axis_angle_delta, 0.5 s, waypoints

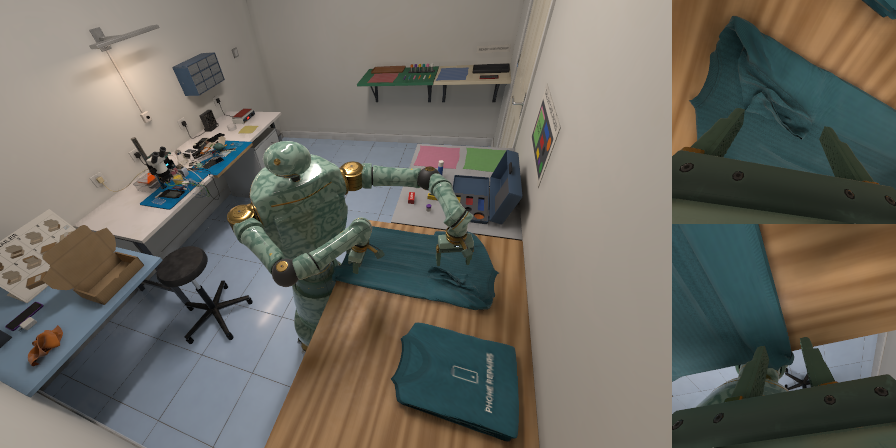R 367 85 943, -12 -9 -99, 67 -74 -1, 40. L 556 387 958, 3 1 -100, -53 -85 -2, 93. Base. Camera 1089 -227 1884, -70 25 -67, 45 88 -14

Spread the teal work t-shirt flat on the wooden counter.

right position: 0.0 0.0 0.0
left position: 0.3 0.5 -1.3; rotation: 0.00 -0.16 0.99 19.8; gripper: 7.8
base: 0.0 0.0 0.0
